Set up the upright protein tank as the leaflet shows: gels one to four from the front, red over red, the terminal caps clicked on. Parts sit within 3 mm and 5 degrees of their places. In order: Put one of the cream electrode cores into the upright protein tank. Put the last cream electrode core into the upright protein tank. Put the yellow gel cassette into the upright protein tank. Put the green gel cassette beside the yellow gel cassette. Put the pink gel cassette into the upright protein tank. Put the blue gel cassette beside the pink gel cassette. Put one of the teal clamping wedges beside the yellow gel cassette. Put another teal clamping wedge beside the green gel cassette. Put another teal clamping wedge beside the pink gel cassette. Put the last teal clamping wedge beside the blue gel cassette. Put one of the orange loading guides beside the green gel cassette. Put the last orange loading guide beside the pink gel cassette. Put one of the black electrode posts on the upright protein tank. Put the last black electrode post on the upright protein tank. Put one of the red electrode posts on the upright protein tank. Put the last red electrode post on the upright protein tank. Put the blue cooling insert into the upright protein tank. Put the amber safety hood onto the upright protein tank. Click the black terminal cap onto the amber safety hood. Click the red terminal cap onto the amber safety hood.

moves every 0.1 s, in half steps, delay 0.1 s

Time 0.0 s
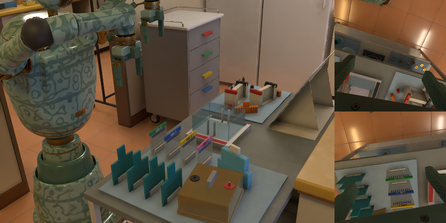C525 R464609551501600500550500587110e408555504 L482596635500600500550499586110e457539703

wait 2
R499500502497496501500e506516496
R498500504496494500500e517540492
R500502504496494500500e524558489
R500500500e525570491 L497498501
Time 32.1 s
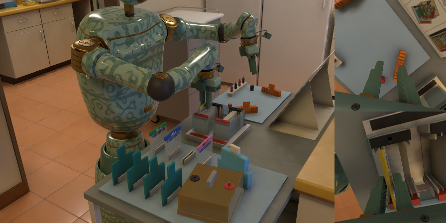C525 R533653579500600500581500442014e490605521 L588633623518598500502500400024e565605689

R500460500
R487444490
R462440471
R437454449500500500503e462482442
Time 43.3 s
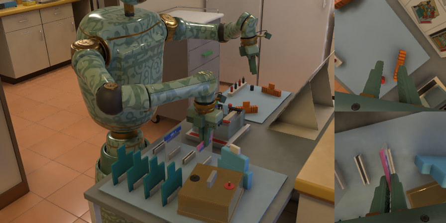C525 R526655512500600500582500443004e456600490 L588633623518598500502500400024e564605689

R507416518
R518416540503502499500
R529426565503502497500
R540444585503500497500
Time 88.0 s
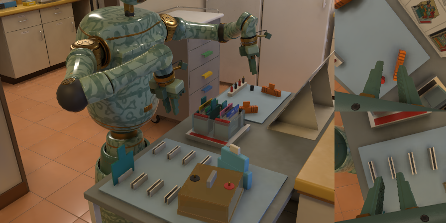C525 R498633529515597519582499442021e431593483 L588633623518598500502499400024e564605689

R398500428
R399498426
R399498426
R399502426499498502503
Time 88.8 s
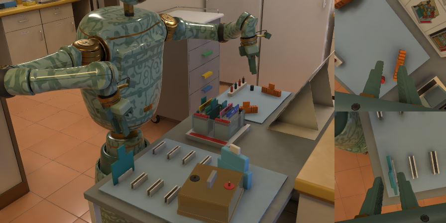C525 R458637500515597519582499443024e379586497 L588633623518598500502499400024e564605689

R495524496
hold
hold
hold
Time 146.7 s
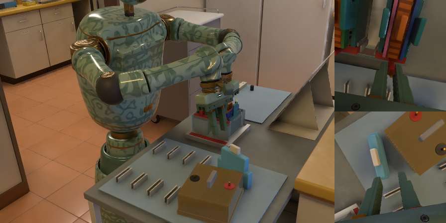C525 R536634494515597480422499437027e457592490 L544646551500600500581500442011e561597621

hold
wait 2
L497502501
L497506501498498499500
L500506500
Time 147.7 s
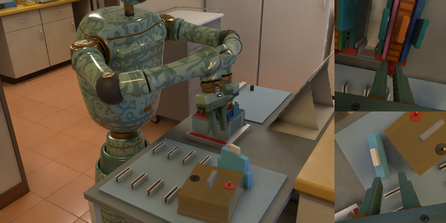C525 R536634494515597480422499437027e457592490 L544648552500600499582499442011e561598622

hold
hold
R510496498 L500508500
R524496491 L500518500
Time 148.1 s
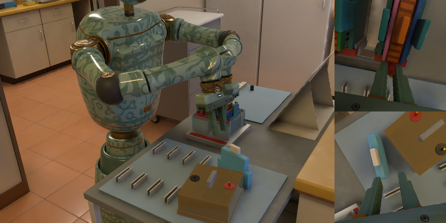C525 R536634494515597480422499437027e457592490 L544648552500600499582499442011e561599622

R548500484 L499516502
R562506477 L499508502500500500510
R548524484 L500502500499500502509
R520538493 L500496500
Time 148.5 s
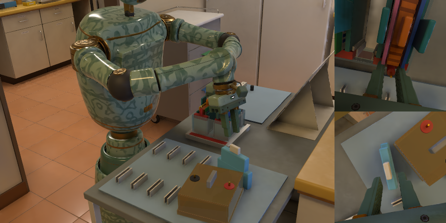C525 R546635490514597481422499437027e465591494 L545651552500600499582499442021e561600622

R503530497 L497474501
L497450503
R499500502501500498500 L502434512
L511432524
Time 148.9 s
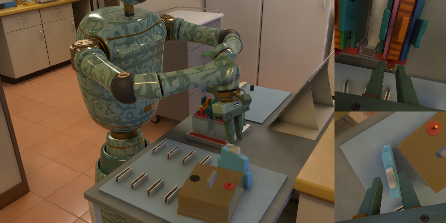C525 R547640490514597481422499437027e467594495 L544645552500600498582499442020e562597622

L526452557503502499500e526472550
L540476589502502501503e536492583
L548490607e538500605
L550496613e530502613
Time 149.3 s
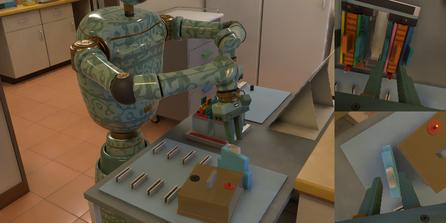C525 R547640490515597481422500437027e467595495 L551636566500600499581499442023e567591633

L548498612e520502611
L549498610503500499503e512502614
L549498610e504504613
L548498612
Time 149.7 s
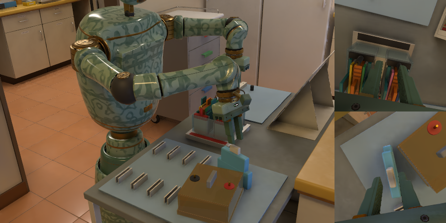C525 R547640490515597481422500437027e467595495 L561635589501600498581499442026e572591657

L548498612
L548498612502500501503
L548498612
L550498613
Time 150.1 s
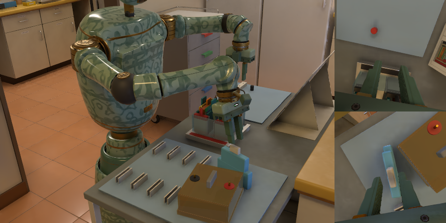C525 R547640490515597481422500437027e467595495 L572635612500600499581499442029e569592681

L548498612
L548498612502500501503
L548498612
L549498610
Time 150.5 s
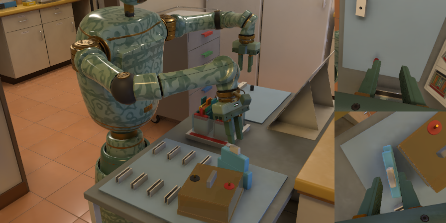C525 R547640490515597481422500437027e467595495 L582635635500600499581499441032e560592701

L549498610
L549496610501500498504
L547496609
L545496604
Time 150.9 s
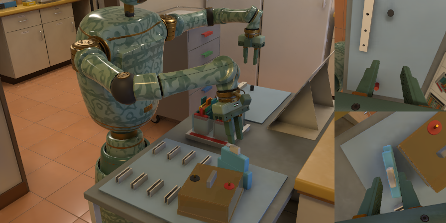C525 R547640490515597481422500437027e467595495 L593634658500600499581499441036e550590715

L536498585
L525498563
L514498534
hold
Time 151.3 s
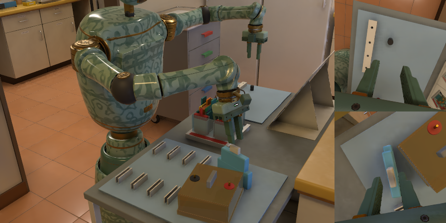C525 R547640490515597481422500437027e467595495 L600634675500600499581499441036e544588720

hold
hold
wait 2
L498500499
hold
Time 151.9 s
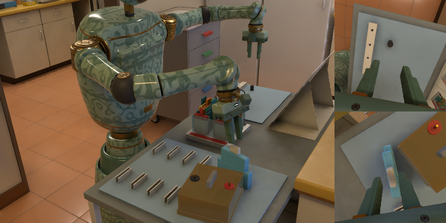C525 R547640490515597481422500437027e467595495 L600634675501600499581499441036e544588720

L498498499
L498498499
hold
R500502500
R498518499
R497534501e496506498
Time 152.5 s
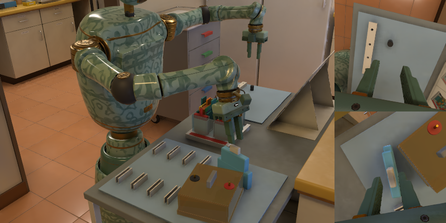C525 R547640490515597481422500437027e467595495 L600634675501600499581499441036e544588720

R497542501
R498540499
R498526499
R499510502498500499473
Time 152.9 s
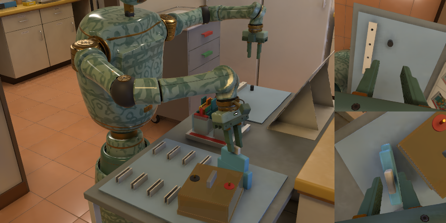C525 R547648490515597481422499437027e466598495 L600634675501600499581499441036e544588720

R499500502
hold
hold
R500496500
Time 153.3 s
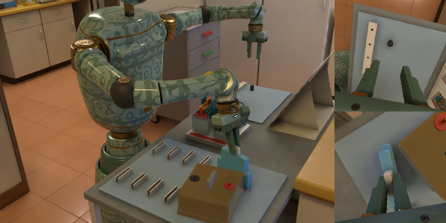C525 R547650490515597480422499437011e466599495 L600634675501600499581499441036e544588720

R499474502
R498446504500502500500
R498418514502508501500
R498406530502514501500
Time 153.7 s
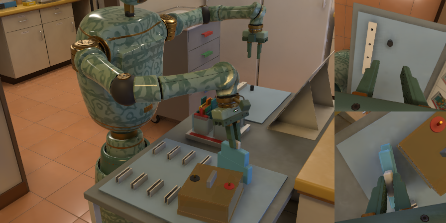C525 R547643490514597480421499438011e466596495 L600634675501600499581499441036e544588720

R499408554502524501500
R496422575504534502500
R497438594504542502500
R496450605502548501500e539456536
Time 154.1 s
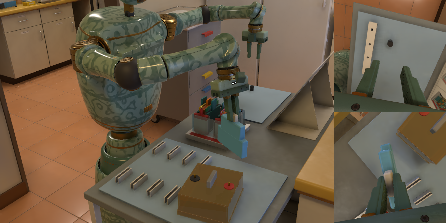C525 R547625503510598480411500455011e470585497 L600634675501600499581499441036e544588720

R496456611502550501500e543458542
R495458613501552503500e545452552
R497460614499552502500e547454559
R497458614499552502500e544456565
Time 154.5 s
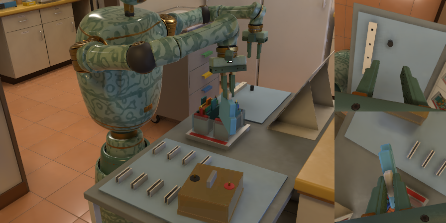C525 R546616526501598479400499491011e479576506 L600634675501600499581499441036e544588720

R495458613497552501500e544460571
R495458613496550500500e537454577
R495462613496550500500e536460583
R497470610496550500500e532470588
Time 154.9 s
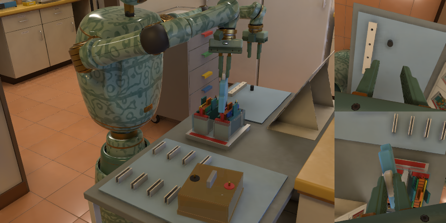C525 R546608550492597478404499528011e488566521 L600634675501600499581499441036e544588720

R497502599494544499500e531492576
R498534582494536499500
R498564549496524500500
R497578523
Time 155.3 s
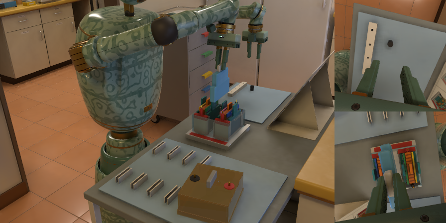C525 R545611570485596477417500556011e495564537 L600634675501600499581499441036e544588720

R498572506500502500500
R497552501
R497526501
hold
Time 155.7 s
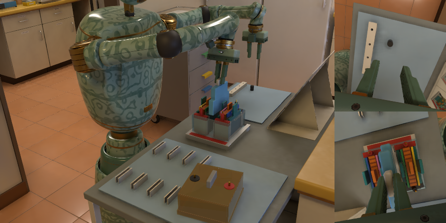C525 R545625571484596477419501558011e498575537 L600634675501600499581499441036e544588720

R498498499
R498498499
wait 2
R499500502
R499504502503500499500
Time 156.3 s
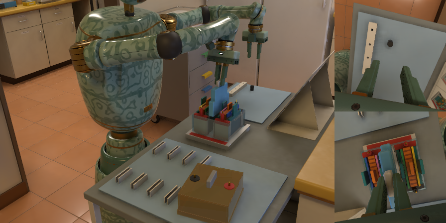C525 R545625571484596477419500558011e498576537 L600634675501600499581499441036e544588720

R497506501
R498506499500500500500
R501504503
R502502505
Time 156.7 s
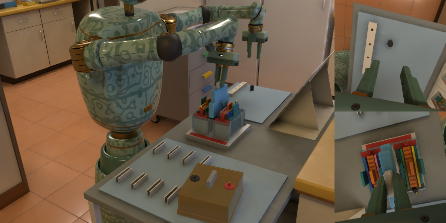C525 R545627571485596478419500558011e498577536 L600634675501600499581499441036e544588720

R500504504
R497506501
R497508497503500497500
R496510494506500496500
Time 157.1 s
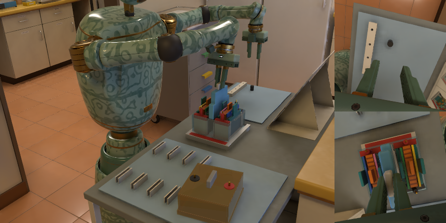C525 R545629572485596478419500558011e499578537 L600634675501600499581499441036e544588720

R495508496
R496506498503500499500
R497506501
R498506499
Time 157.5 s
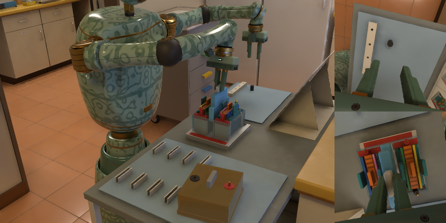C525 R545631571487597481419500558011e498581533 L600634675501600499581499441036e544588720

R498504499
hold
hold
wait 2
R499516502
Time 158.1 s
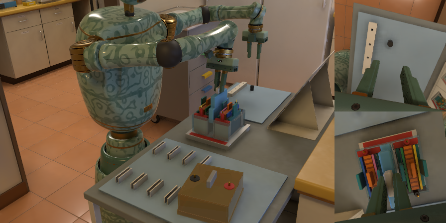C525 R545632571486597481419500558011e498582533 L600634675501600499581499441036e544588720

R499538502
R498550499
R498550499
R497542501
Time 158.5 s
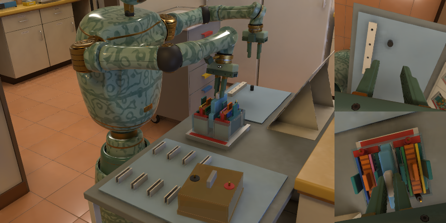C525 R545639571486597481419500558011e498586533 L600634675501600499581499441036e544588720

R499530502
R500514500
hold
hold
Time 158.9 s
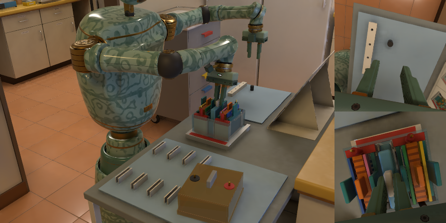C525 R545646571486597480419500558012e498591533 L600634675501600499581499441036e544588720

R498502499500500500510
R498502499500500500504
hold
hold
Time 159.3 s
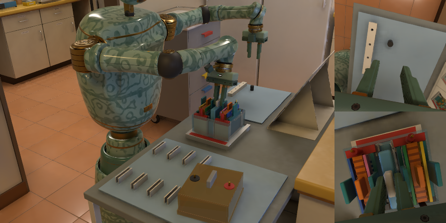C525 R545646571486597480419500558015e498591533 L600634675501600499581499441036e544588720

R497496501
R497476501
R500452496503496499500
R495440472506476501500
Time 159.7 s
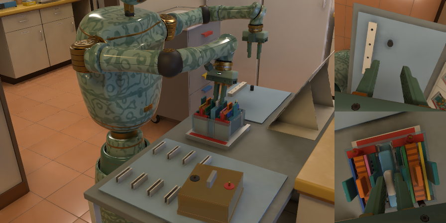C525 R545643571486597480418500558015e498590533 L600634675501600499581499441036e544588720

R488446442513450506503
R483470412518424510500
R480494394520406509500
R480504385521398507500e435498407
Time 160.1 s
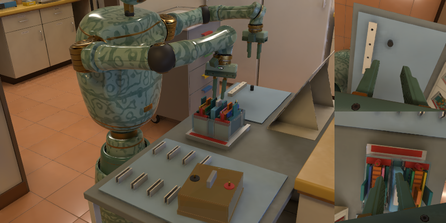C525 R542634557490598485402493518018e492582522 L600634675501600499581499441036e544588720

R478504384521396507504
R477506386520396504500
R479504387518396499500
R480504385517396496500
